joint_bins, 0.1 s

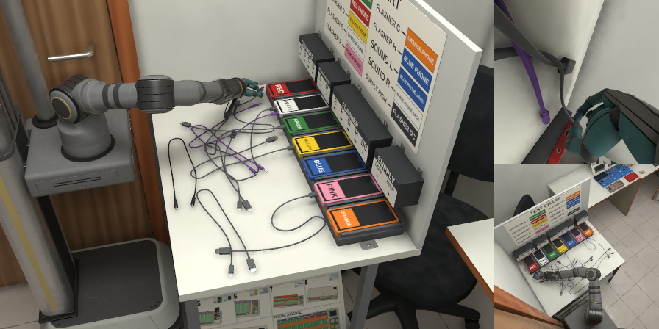R joints 42 71 63 104 -25 -13 -118, 611 172 836, 89 5 -46, -4 100 1, 1, tips 14 30 90, 17 50 91, 5 38 52. Torso joints 486. Base. Camera 255 -1233 1760, 16 74 -65, 97 -22 -1

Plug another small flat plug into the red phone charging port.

126 123 127 125 136 136 133 0 128 128 128 128 128 128 128 128 128 128 128 128 128
